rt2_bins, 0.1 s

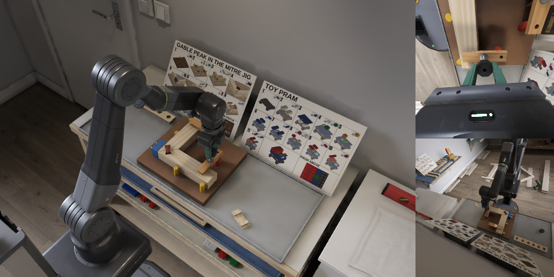R 528 -113 165, 0 -1 -100, 100 7 0, 34. Base. Camera -173 -611 1226, 53 39 -75, 59 -80 0

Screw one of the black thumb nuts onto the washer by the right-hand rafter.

0 128 129 126 128 128 131 255 128 128 128
